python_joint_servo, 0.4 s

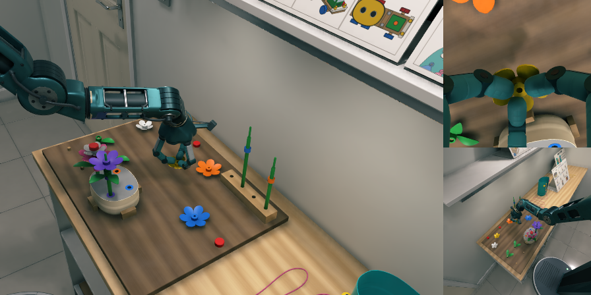R joints 16 30 51 36 -60 115, 575 -81 893, -1 0 -100, -80 -60 1, 12, tips 0 -13 135, 15 9 136, -12 7 136. Torso joints 840. Base. Camera 119 -850 1634, 49 62 -61, 82 -58 7
arm.servo_j([0.272, 0.528, 0.897, 0.624, -1.056, 2.008])
arm.gripper.move(0.012)
arm.move_thumb(0.000, -0.013, 0.135)
arm.move_index(0.015, 0.009, 0.136)
arm.move_middle(-0.012, 0.007, 0.136)
torso.move(0.840)
base.move(0.000, 0.000, 0.000)

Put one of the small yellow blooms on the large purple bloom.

arm.servo_j([0.284, 0.377, 1.387, 0.523, -1.301, 2.268])
arm.gripper.move(0.000)
arm.move_thumb(0.000, -0.007, 0.131)
arm.move_index(0.005, 0.004, 0.129)
arm.move_middle(-0.002, 0.001, 0.128)
